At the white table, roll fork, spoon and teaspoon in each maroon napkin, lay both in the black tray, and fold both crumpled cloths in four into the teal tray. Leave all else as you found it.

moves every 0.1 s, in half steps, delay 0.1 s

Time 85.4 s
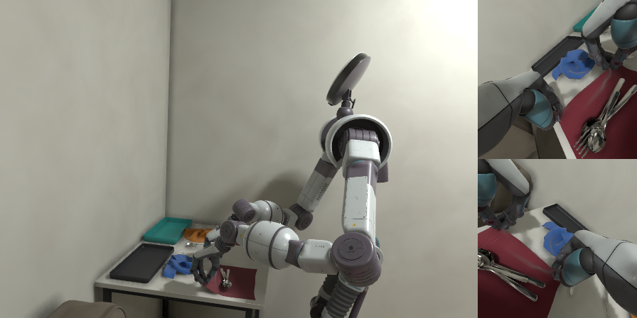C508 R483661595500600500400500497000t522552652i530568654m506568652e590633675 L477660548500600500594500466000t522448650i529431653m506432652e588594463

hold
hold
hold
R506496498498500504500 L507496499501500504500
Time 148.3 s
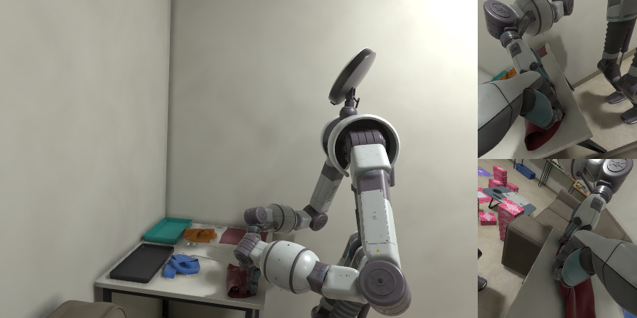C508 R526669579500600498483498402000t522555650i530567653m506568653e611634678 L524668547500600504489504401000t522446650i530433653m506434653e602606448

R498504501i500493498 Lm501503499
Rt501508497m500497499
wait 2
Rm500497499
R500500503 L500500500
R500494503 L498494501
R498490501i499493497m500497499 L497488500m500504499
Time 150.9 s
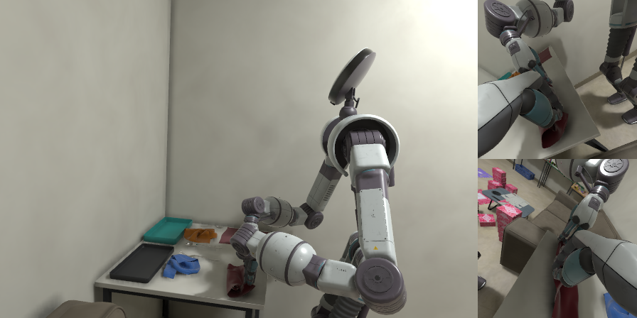C508 R522657581500600498483498402000t521554650i530567653m506567653e605632679 L520658546500600504489504401000t522446651i530434653m506434653e598603446

R483484511 L485488497
R482484510 L486490496
R482486510e489498496 L485490495
R482486510 L483490496
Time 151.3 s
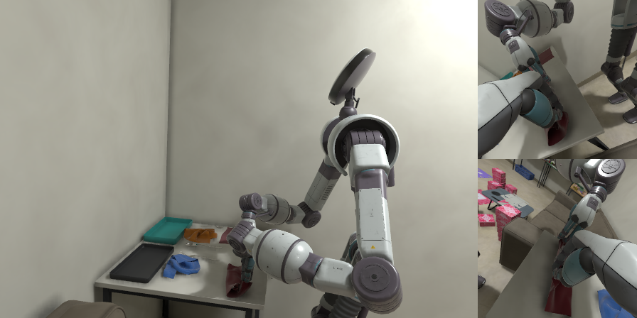C508 R518654584500600498483498402000t521554650i530567653m506567653e602631680 L517655545500600504489504401000t522446651i530434653m506434653e596603446

R481486511 L482490497
R481488511 L483492499
R482492510 L483494499
R485494507 L487496498t501491497
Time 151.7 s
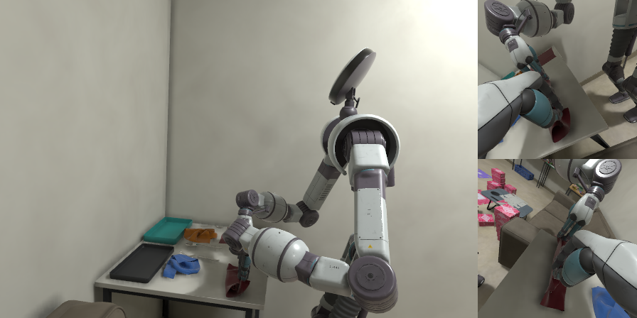C508 R514651586500600498483498402000t521554650i530567653m506567653e598630680 L513653545500600504489505401000t522446650i530433653m506435653e593603447

R490494506 L490496498
R494496502
Li499509497
R500500500 Lt502490497m500502499
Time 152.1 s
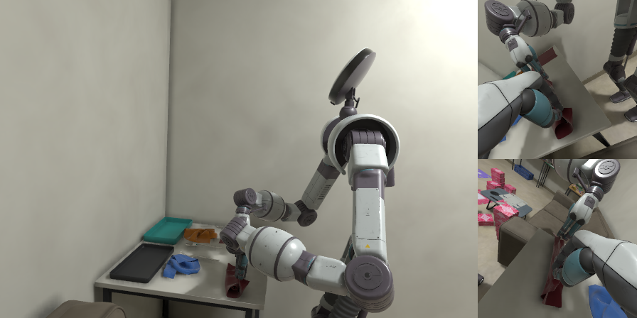C508 R513650587500600498483498402000t521554650i530567653m506567653e597629680 L511652544500600504489504401000t521446651i530433653m506436653e592603447

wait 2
Lt502490496i499510496m500503499
hold
R494500502 L496500501
R487502503 L488500502
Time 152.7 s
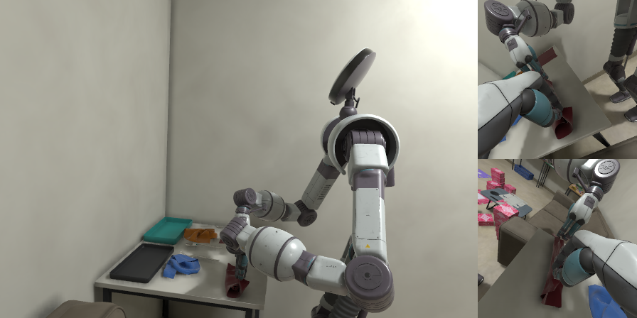C508 R513650587500600498483498402000t521554650i530567653m506567653e597629680 L511652544500600504489504401000t521446651i529433654m506437653e592603447

R480502504 L483500501
R477504504 L479502503t502489496
R477504504 L479502503
R478506505 L479502503
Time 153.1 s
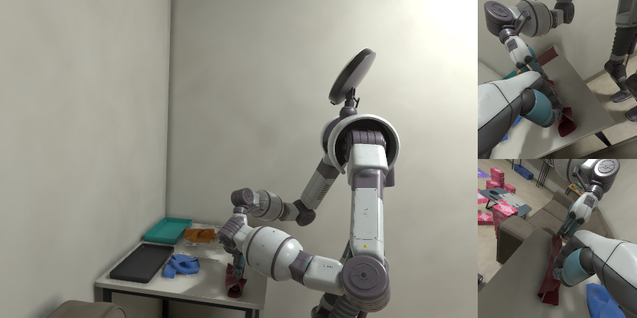C508 R508651588500600498483498402000t521554650i530567653m506567653e594629680 L507653545501600504489504401000t521446651i529433654m506437653e589604449

R478506505 L479500503
R477506504 L480500501
R479508503 L481504503
R480510504 L481504503
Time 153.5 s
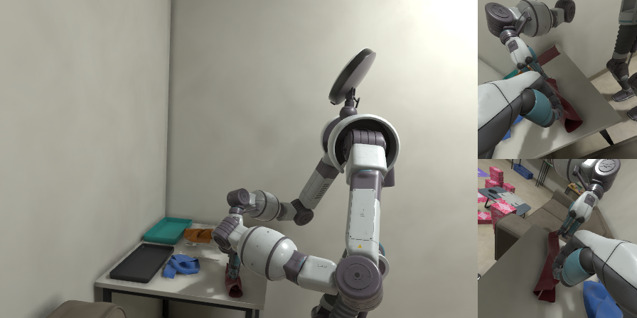C508 R504652589500600498483498402000t521554650i530567653m506567653e591628679 L504653545501600504489504401000t521446651i529433654m506437653e585605451

R480512504 L481508503
R480512504 L481510503
R481512503 L483510504t502492497i500509497m500501499
R484514503 L483508501t501500500i501503499m500499501
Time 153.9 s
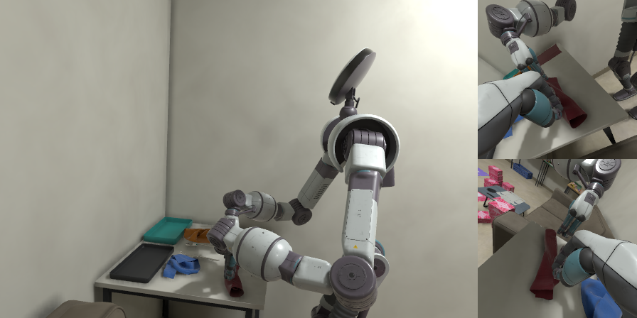C508 R499654589500600498483498402000t521554650i530567653m506567653e589627679 L499655546501600505489505401000t521446651i529433654m506437653e583606453

R487512503 L487508500t501505501i501500500m500498501
R491510502 L490506501m500498501
hold
Lt500498500i500502500m500501500
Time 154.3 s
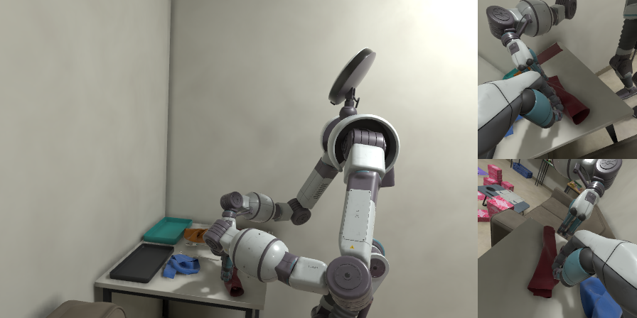C508 R497656590500600498483498402000t521554650i530567653m506567653e588627678 L497656546501600504489505401000t521450652i530433654m506435654e581607454

R500500500 Lt501491497i500506498m500503499
Lt502485495i499510496m500505498
Lt502487495
Lt501495498i500504498m500500499
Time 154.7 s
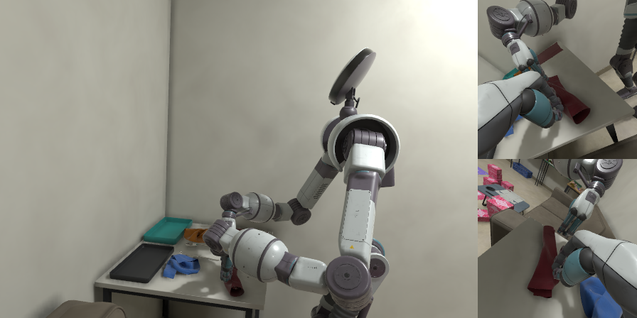C508 R497657590500600498483498402000t521554650i530567653m506567653e588627678 L497656546500600504489505401000t521447651i530434654m506437653e581607454

Lt500503501i500499501m500497501
Lt500504501i501499501
hold
Lt501499499i500502499m500501500
R498502501 Lt501497499m500501500
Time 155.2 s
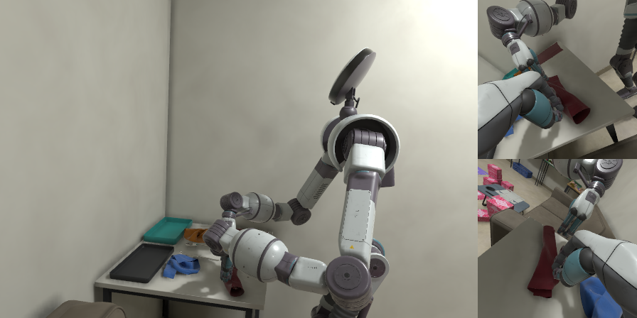C508 R497657590500600498483498402000t521555650i530567653m506567653e588627678 L497656546500600504489504401000t521450652i531434654m506435654e581607454

R494504500 L500496497500496500500t501500500i499500500m500499500e508504501
R490506501 L502492493499490498500t500505501i500495500m500494500
R487508500 L503488492497488500500t500508502i500493501m500492501
R484512500 L505486490497486500500t500506501i500495500m500494500
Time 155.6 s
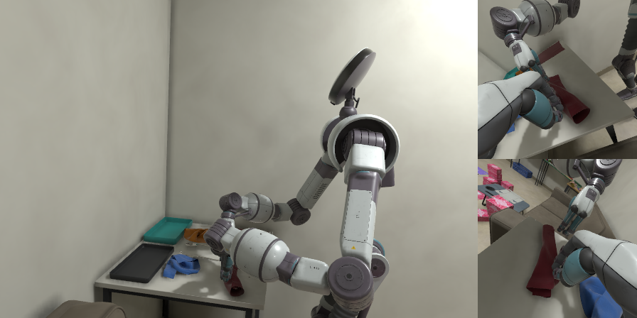C508 R495658590500600498482498402000t521555650i530567653m506567653e587627678 L498654545500600503496503400005t521455653i530429655m506429654e583607454

R484512500 L505486490498486501500t501506501i500495501m500495501
R484512500 L504486489498486501500t501503500i500498500m500497500
R484512500 L504486489498486501500t500505500i500495500m500495500
R486512499 L504486489499484498500t500502500i500498500m500498500
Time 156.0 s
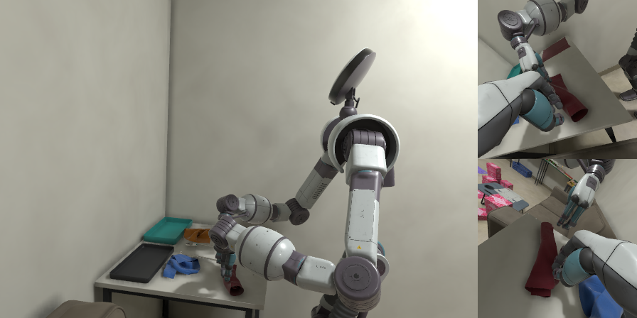C508 R492661590500600498483498402000t521555650i530567653m506567653e586627676 L498651543500600502507502400015t521460653i530425655m506424654e587605451

R486514499 L504486489497484500500t500505500i500495500m500495500
R487514500 L504488489497486500500t500502500i500498500m500498500
R490514501 L503488492498488501500t500505500i500495500m500495500
R490510501 L502488493500488500500t500502500i500498500m500498500
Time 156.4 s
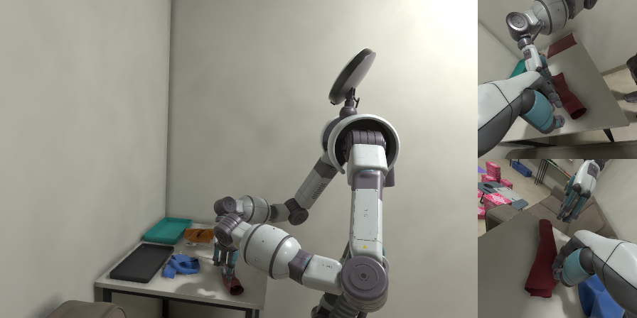C508 R489664590500600498483498402000t521555650i530567653m506567653e584627675 L499648541500600501517501401023t521463653i530420655m506420654e590604448

R492508499 L503492495499490498500t500505500i500495500m500495500
R494506500 L502494496m500497500
hold
hold
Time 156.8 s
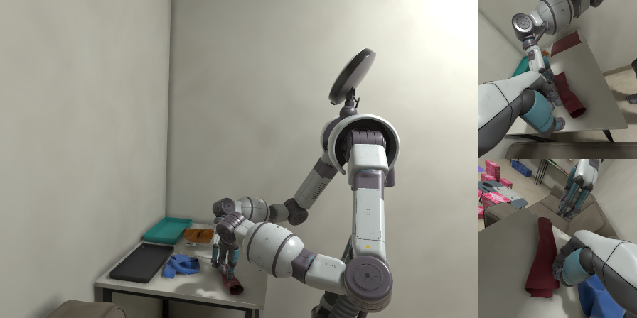C508 R488665590500600498482498402000t521555650i530567653m506567653e584627675 L500647540500600500520500402030t521467653i530417655m506417654e591603448

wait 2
Rt501505498i500494498m500498499
Rt501497501i500499500m500502500
Rt500490503i500505501m500505501
Rt500489503i500505501m500506501
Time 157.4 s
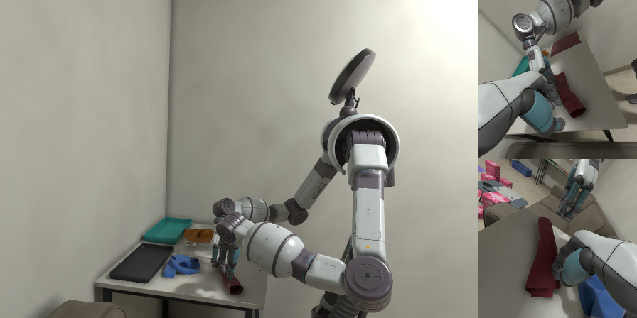C508 R488664590500600498482498402000t521551651i530568654m506569653e584627675 L499648540500600500520500402031t521467653i530416655m506417654e591603448

hold
hold
Rt500497500i500503500m500502500
hold
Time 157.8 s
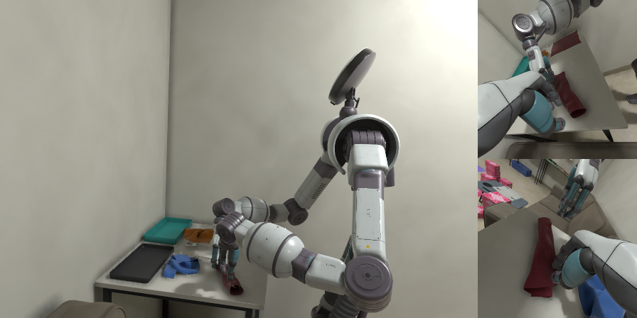C508 R488664590500600498482498402009t521543653i530573654m506573654e584627675 L499648540500600500520500402031t521467653i530416655m506417654e591603448

hold
Rt500499500
Rt500497500i500502500m500503500
hold
hold
